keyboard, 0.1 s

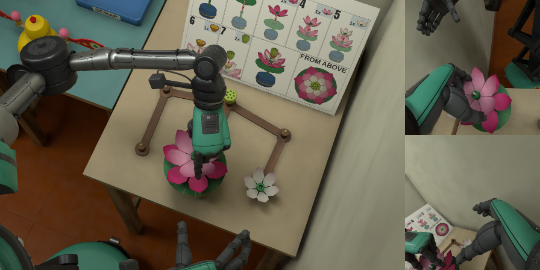R 25 1044 212, 27 46 85, 96 -18 -20, 96, tips 15 -12 123, 21 106 124, 4 106 125, -13 107 122, -28 104 102. L -8 1155 399, -16 99 -7, -16 4 99, 54, tips 15 0 124, 15 -92 127, 6 -45 63, -10 -42 56, -22 -42 51. Base. Camera 1343, 1 93 36, 100 -1 0

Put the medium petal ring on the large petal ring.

L> f10 x15
